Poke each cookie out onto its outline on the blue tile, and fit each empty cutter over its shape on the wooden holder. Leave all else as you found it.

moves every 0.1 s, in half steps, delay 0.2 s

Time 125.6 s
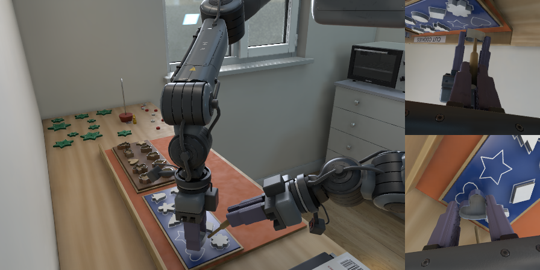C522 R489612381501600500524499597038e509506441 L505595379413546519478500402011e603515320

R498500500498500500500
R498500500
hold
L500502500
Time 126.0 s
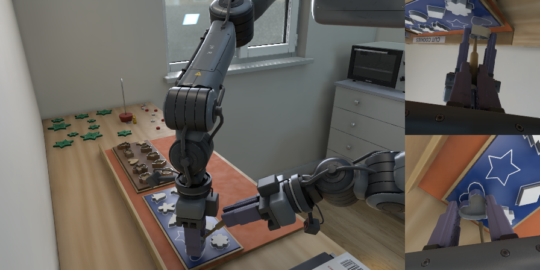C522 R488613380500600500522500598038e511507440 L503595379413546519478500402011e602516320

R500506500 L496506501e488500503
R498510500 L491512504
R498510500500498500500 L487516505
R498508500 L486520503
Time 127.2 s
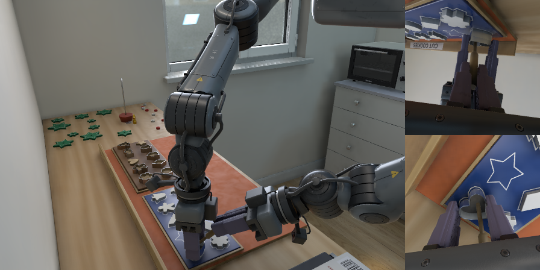C522 R488616380500600500521500598038e514509438 L498602380413546519478500402011e596520324

L512488497
R500498500 L522476495
R502490500 L531466491
R498482502 L535462490
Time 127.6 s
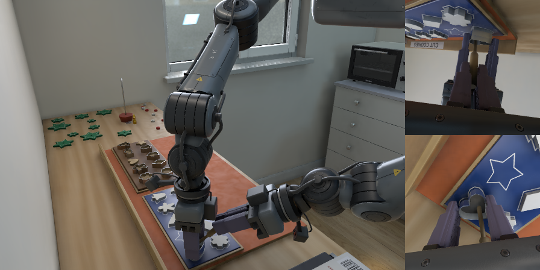C522 R488616380500600500521500598038e514509438 L500600380413546519478500402011e597519324

R491472514 L529472494500504500500e520474479
R482466532 L518486498500506500500
R461476568 L512490499500508500500
R449492597502500498500e422482593 L514490499500508500500
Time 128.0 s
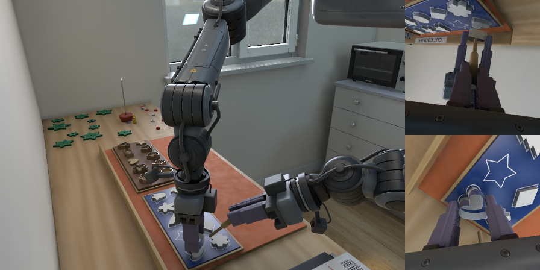C522 R488612381500600500521500598038e507506443 L506594378414547520477499403011e603514319

R442500609 L516490499500508500500
R440502611 L514488499500508500500
R440500613 L512488497500508500500
R440500613 L510486500500508500500
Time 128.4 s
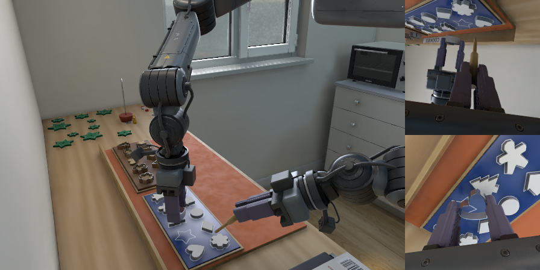C522 R475609404500600500521500598038e491502462 L510591378415547525471499404011e606511316

R440500613 L508484498500510500500
R442502613 L506482499500510500500
R440502611e485482583 L502482498502508500500
R440500613e491478580 L498484498500508500500
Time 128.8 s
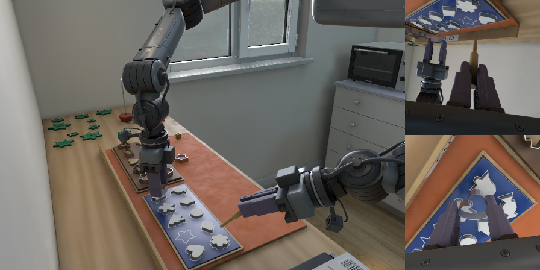C522 R462609429501600500521500598038e482500485 L512588378417547531464499407011e608507314

R438500612e496482575 L492484500500508500500
R439500613e498486568 L490486502500508500500
R440500611e503488563 L490488500500506500500
R442500609e505490552 L492490500500506500500
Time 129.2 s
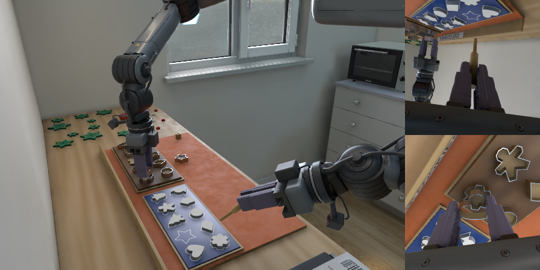C522 R449609454501600500521500598038e480496503 L511584378419547536459500409011e609503313

R450506593e506494536 L494494501
R461508574 L496498501
R476508548
R489508523
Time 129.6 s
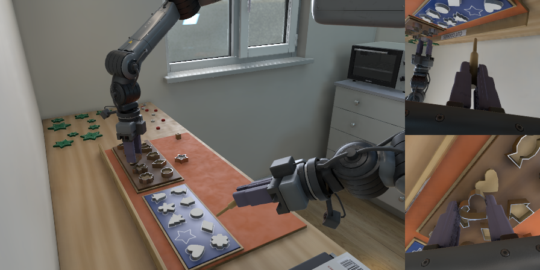C522 R437610477501600500521500598038e480494514 L509582378421547539456500410011e608501312

R497512507
R498512500
R500506498
R500502498
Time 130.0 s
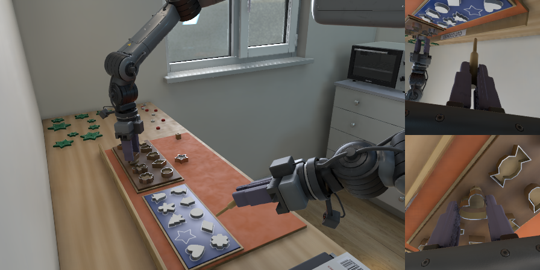C522 R434612482501600500521499598038e481495515 L509582378421547539456500410011e608501312

hold
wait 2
R500504500
R500508502
R502510502
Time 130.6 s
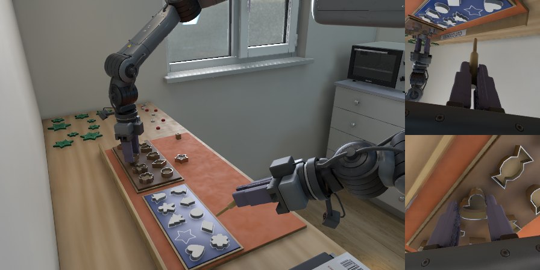C522 R434613481501600500521500598038e481496515 L509582378421547539456500410011e608501312

R502510500
R500510500
R500508500
R500506500
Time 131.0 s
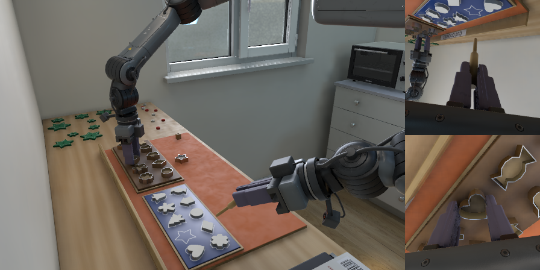C522 R434615482501600500521500598038e481497514 L509582378421547539456500410011e608501312

hold
hold
R500500500498500500517
hold
hold
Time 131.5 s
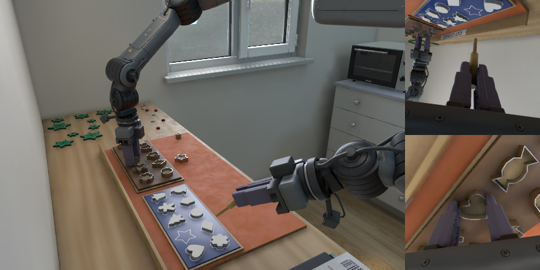C522 R434616482501600500521500598038e481498513 L509582378421547539456500410011e608501312

hold
hold
hold
hold
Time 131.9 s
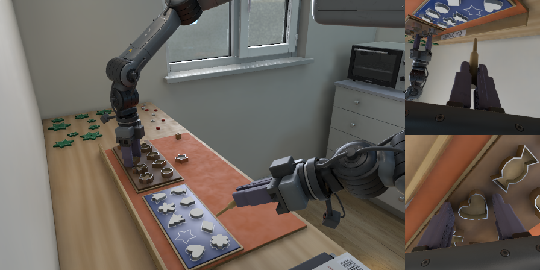C522 R435616482500600500521500598055e481498514 L509582378421547539456500410011e608501312

hold
R500484500
R502468500
R513466503500504500500 L500500500
R534476507502510500500
R571488515502522500500
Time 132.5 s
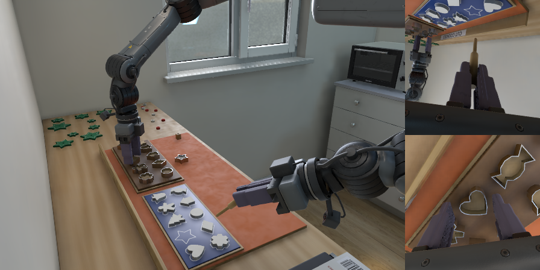C522 R435613481500600499521501598055e481495516 L509582378421547539456500410011e608501312

R601498521500532500500
R616502526500536500500e530490582
R613502523500534498500e529492567
R600508519500530498500e525500550
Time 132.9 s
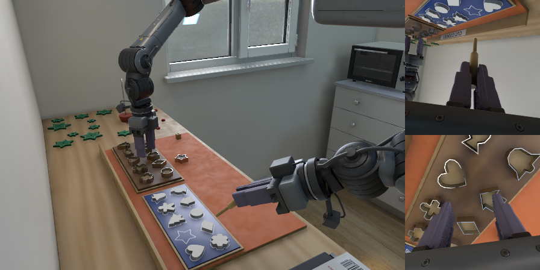C522 R449609485500600500536500593055e484492530 L509582378421547539456500410011e608501312

R581516515500526498500
R551518509500516500500
R524514505500506500500
R509508502
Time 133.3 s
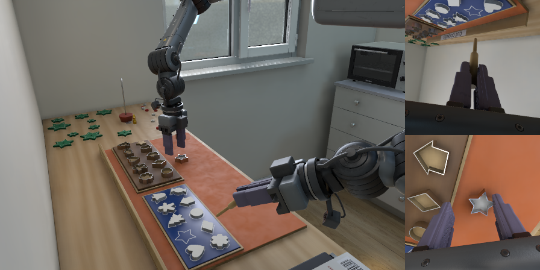C522 R471611489500600500557500582055e490492541 L509582378421547539456500410011e608501312

hold
hold
hold
R500508500
R498516500
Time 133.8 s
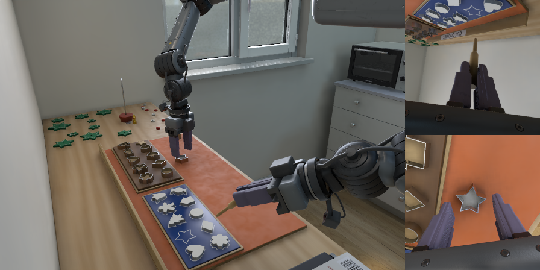C522 R475613490500600500559500580055e491493542 L509582378421547539456499410011e608501312

R500522500
R500524500
R500520500
R500512500
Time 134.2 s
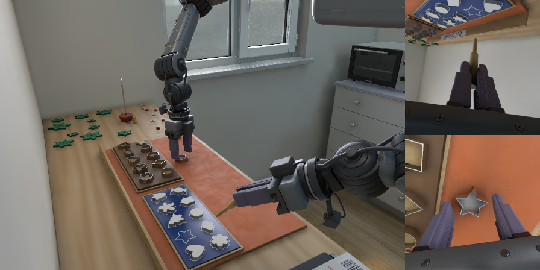C522 R474616490500600500559500580055e490495541 L509582378421547539456500410011e608501312

R500506500
hold
hold
R500500500500502500460
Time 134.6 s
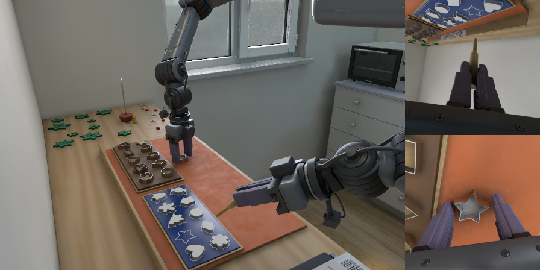C522 R474619490500600500559500581055e490496540 L509582378421547539456500410011e608501312

R500500500500502500460
R500500500500500500460
R500500500500500500460
R500500500500500500490
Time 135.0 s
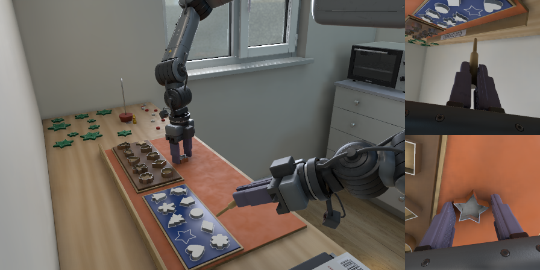C522 R474619490500600500560500580045e490496540 L509582378421547539456500410011e608501312

R500500500500500500490
R500500500500500500490
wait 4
R500482500
R500464498
R499458486500498500500 L498504502
